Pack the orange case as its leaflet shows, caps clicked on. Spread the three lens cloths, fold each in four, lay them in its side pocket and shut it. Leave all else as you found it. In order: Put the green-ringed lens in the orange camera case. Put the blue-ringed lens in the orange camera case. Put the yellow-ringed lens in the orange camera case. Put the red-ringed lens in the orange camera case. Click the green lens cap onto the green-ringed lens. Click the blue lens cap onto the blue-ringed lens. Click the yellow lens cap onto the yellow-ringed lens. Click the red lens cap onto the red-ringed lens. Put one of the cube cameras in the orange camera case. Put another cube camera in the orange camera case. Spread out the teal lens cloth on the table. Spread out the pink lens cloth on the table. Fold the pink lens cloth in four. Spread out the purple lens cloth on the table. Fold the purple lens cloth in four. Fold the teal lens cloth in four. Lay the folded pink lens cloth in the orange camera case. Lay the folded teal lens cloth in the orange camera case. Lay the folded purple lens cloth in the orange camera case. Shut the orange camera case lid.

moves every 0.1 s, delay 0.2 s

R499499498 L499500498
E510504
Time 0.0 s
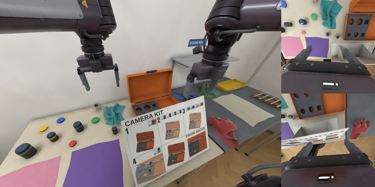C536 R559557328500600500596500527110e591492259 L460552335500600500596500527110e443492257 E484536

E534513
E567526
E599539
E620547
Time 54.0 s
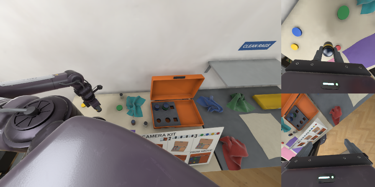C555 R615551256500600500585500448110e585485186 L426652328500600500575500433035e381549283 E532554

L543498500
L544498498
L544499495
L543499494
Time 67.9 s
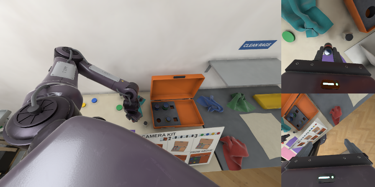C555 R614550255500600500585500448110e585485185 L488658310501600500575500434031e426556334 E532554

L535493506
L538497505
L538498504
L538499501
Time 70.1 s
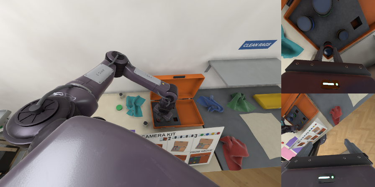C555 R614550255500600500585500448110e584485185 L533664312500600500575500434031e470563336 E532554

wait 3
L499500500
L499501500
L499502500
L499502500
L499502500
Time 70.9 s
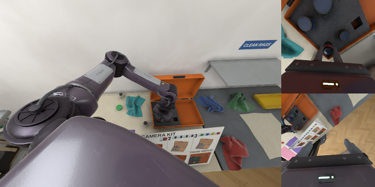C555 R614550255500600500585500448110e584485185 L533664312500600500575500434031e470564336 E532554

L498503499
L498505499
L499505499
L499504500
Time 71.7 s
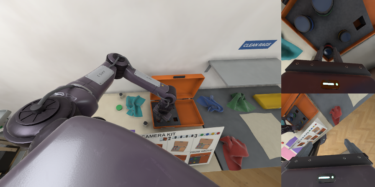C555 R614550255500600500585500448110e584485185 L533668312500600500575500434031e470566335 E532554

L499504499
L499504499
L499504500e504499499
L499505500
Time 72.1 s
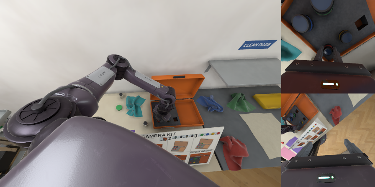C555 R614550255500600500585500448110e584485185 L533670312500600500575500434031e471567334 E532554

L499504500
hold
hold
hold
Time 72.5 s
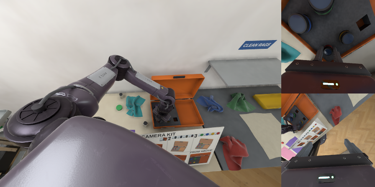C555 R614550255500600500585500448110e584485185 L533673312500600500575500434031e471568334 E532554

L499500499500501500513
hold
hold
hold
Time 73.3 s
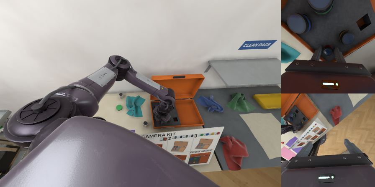C555 R614550255500600500585500448110e584485185 L533673312500600500575500433044e472568334 E532554

L499493500
L499488500
L499483500
L499480500
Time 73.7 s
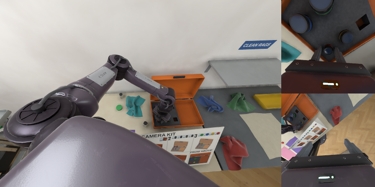C555 R614550255500600500585500448110e584485185 L533670312500600500575500433044e471566335 E532554

L499481499
L499486499
L499491500
hold
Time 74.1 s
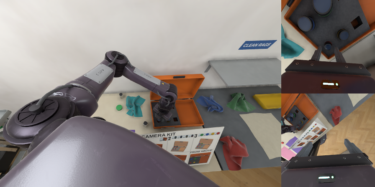C555 R614550255500600500585500448110e584485185 L533662312500600500575500433044e470563336 E532554

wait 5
L499500499
hold
hold
hold
L495498501500499500528
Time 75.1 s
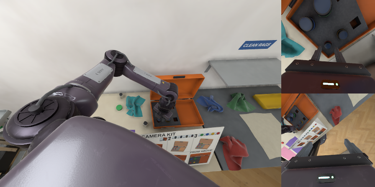C555 R614550255500600500585500448110e584485185 L533662312500600500575500433044e470563336 E532554

L491495502
L486492505
L479489507e481491505
L471488510e472488506
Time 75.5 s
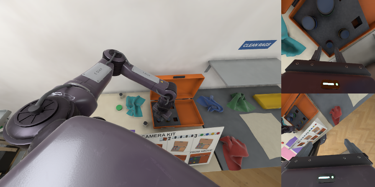C555 R614550255500600500585500448110e584485185 L529660313500600500575500434053e466561337 E532554

L465489513e465487505
L461493514e461492502
L460498514e460496499
L459502514e460495497
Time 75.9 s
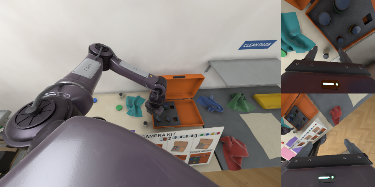C555 R614550255500600500585500448110e584485185 L515655319500600500575500434072e451556339 E532554

L460503514
L461502514
L460502514
L460503514
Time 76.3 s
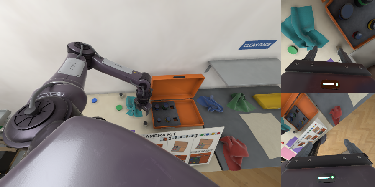C555 R614550255500600500585500448110e584485185 L498656325500600500575500434072e432554336 E532554

L460503514
L460504514
L461505513
L462508513e474497483
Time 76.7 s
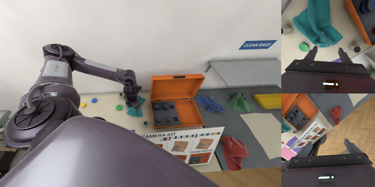C555 R614550255500600500585500448110e585485185 L480658332500600500575500434072e415553329 E532554

L463511513e479496485
L464515513
L466517512
L471516510
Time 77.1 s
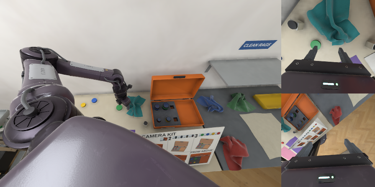C555 R615550256500600500585500448110e585485186 L464663338500600500575500434072e404552321 E532554

L478513507
L486508505
L492504502
L497501500
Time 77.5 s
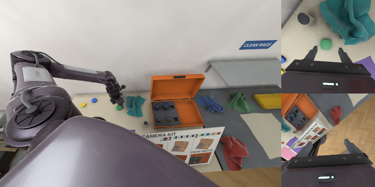C555 R615549256500600500585500448110e585485185 L454669342500600499575500434072e401553318 E532554

hold
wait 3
L501499499
hold
L501499499
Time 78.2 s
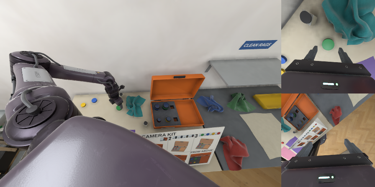C555 R615550256500600500585500448110e585485186 L453670342500600500575500434072e401553318 E532554

hold
hold
L500501499500500500497
L500503499500500500497
L500506499
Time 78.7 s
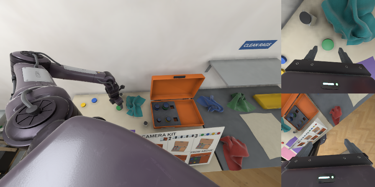C555 R615550256500600500585500448110e585485186 L453670342500600500575500434072e401553318 E532554

L500510499
L500514499
L499517499
L499515499
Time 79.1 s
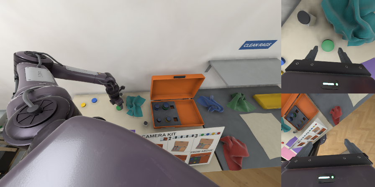C555 R615549256500600500585500448110e585485186 L453674342500600499575500434069e403554320 E532554

L500511499
L500507499
L500504500
hold
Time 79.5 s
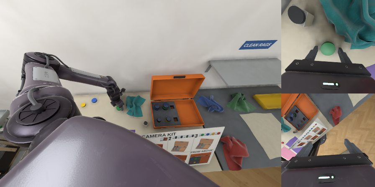C555 R615550255500600500585500448110e585485185 L453680342500600499575500434069e405556322 E532554

hold
L500499498501500500469
hold
L500500499
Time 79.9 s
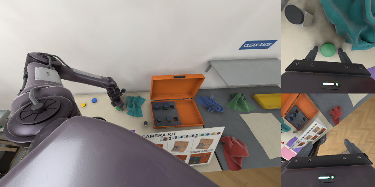C555 R614550255500600500585500448110e585485185 L453681342500600500575500434069e406557322 E532554

hold
hold
hold
hold
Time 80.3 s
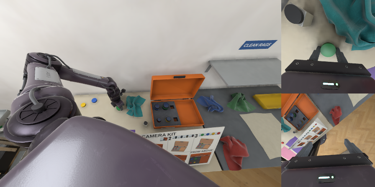C555 R615550256500600500585500448110e585485186 L453681342500600500575500434051e406557322 E532554

hold
L500496499
L500491498
L501483497
L503476497
L506469497
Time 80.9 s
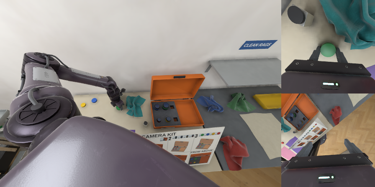C555 R615550255500600500585500448110e585485185 L453677342500600500575500434051e404555320 E532554

L509465495
L516468494499501500500e501491502
L523475493
L532483493
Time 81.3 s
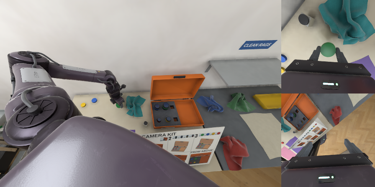C555 R615550256500600500585500448110e585485186 L458663340500600500575500434051e401552318 E532554

L538489492
L540491491
L540491490
L540491490
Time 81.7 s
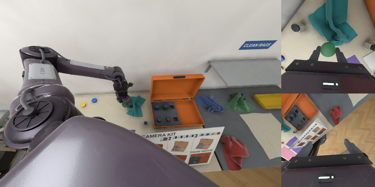C555 R615550256500600500585500448110e585485185 L474657337500600500575500433051e410552326 E532554

L541491491
L541492493e540499518
L541493494e541497516
L541495496
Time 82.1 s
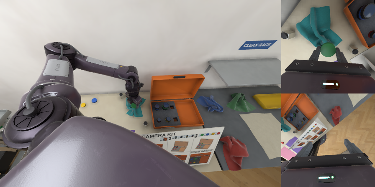C555 R614550255500600500585500448110e585485185 L492654334500600499575500433051e426552334 E532554

L541497499
L541499501
L541500502
L540500503
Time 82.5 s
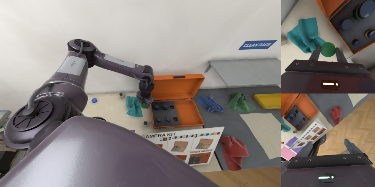C555 R614550255500600500585500448110e584485185 L510653333500600499575500433051e443553338 E532554

L541500503
L541500503e543502497
L541500503e542501495
L540502505e541503492
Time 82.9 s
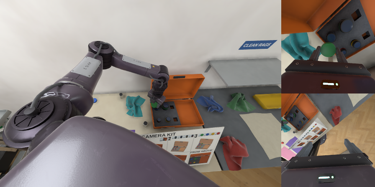C555 R614550255500600500585500448110e584485185 L529653335500600499575500433051e461555338 E532554

L537505505
L529509505
L518513505
L510510505
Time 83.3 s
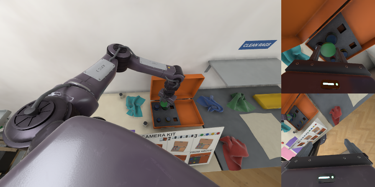C555 R614550255500600500585500448110e584485185 L545656337500600499575500433051e477557334 E532554

L504507503
L501503501
hold
hold
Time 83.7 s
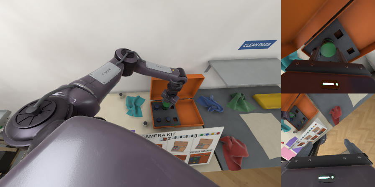C555 R614550255500600500585500448110e584485185 L549660339500600499575500433051e482559332 E532554

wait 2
L497499500
hold
L497500500
hold
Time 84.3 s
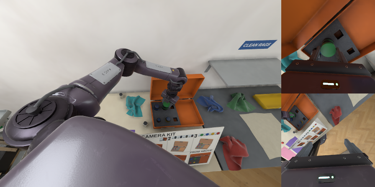C555 R614550255500600500585500448110e584485185 L548659339500600500575500433051e481559333 E532554

hold
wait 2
L500500499
L500501499
L499502500
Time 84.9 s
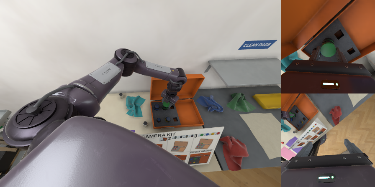C555 R614550255500600500585500448110e584485185 L549660339500600500575500433051e481559332 E532554

L499502500
L499502500
L498502500
L498502499
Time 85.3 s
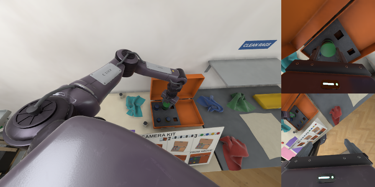C555 R614550255500600500585500448110e584485185 L549661339500600500575500433051e482560332 E532554

L498502499
hold
L499502499
L499502499
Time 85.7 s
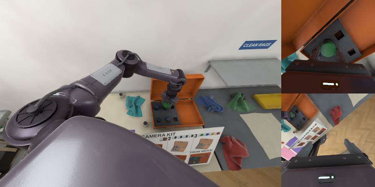C555 R614550255500600500585500448110e584485185 L549662339500600500575500433051e482561332 E532554

L498502500
L498502500
L498504499
L498505500
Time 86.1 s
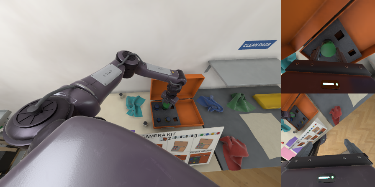C555 R614550255500600500585500448110e584485185 L549663339500600500575500433051e482561332 E532554

L499500500
hold
hold
hold
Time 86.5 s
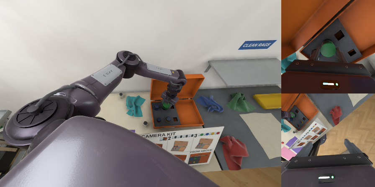C555 R614550255500600500585500448110e584485185 L549663339500600500574500433051e482561332 E532554

hold
hold
L498500500
L498501500
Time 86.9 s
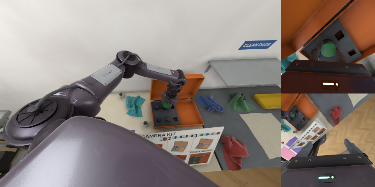C555 R614550255500600500585500448110e584485185 L549663339500600500574500433051e482561332 E532554

L498502499
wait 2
L498502500
L498503499
L499503499
L498502499
L497502499
